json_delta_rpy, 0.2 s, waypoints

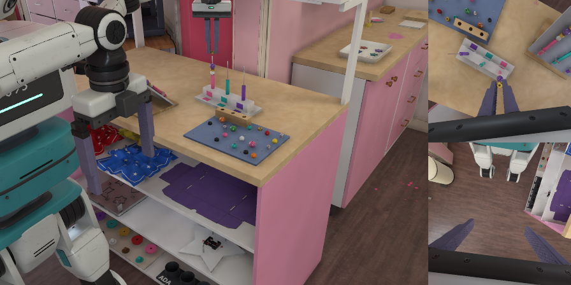R 371 37 235, 0 0 -100, 0 100 0, 128. L 77 781 195, 0 0 -100, -88 -47 0, 14. Base. Camera 853 -380 665, -47 71 -52, 84 55 -1

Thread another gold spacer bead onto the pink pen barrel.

{"right": {"position": {"x": 0.0, "y": -0.2, "z": 0.0}}, "left": {"position": {"x": -0.2, "y": -0.2, "z": -18.0}, "rotation": {"roll": 0.0, "pitch": -0.1, "yaw": 0.0}, "grip": 0.08}}
